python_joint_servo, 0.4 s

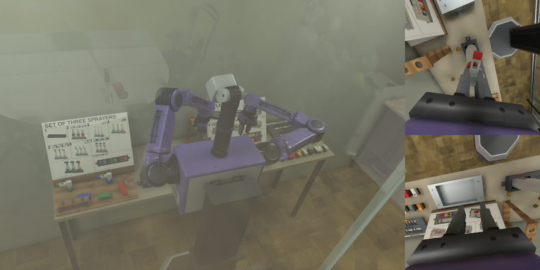R joints 134 82 50 124 -49 -109 73, 405 -336 274, 1 0 -100, -4 100 0, 34. L joints 141 -15 46 91 -6 -63 139, 417 -85 265, 0 0 -100, -90 45 0, 16. Torso joints 823. Base. Camera -717 455 1361, 68 -33 -65, -34 -93 12
right.servo_j([2.341, 1.427, 0.868, 2.165, -0.849, -1.896, 1.271])
right.gripper.move(0.034)
left.servo_j([2.457, -0.254, 0.798, 1.587, -0.103, -1.100, 2.431])
left.gripper.move(0.016)
torso.move(0.823)
base.move(0.000, 0.000, 0.000)

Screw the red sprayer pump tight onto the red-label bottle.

right.servo_j([2.340, 1.425, 0.867, 2.164, -0.849, -1.895, 1.271])
left.servo_j([2.420, -0.224, 0.829, 1.582, -0.167, -1.125, 2.263])
left.gripper.move(0.000)
